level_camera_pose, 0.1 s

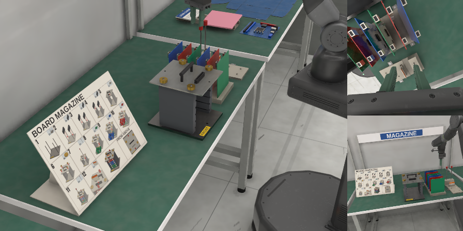R 100 841 1972, -1 100 0, -69 0 72, 35. Base. Camera 1906, 0 55 83, 100 0 0
R525710743499600500431500572035 B500500500

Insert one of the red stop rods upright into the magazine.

R528711755499600500431499572035
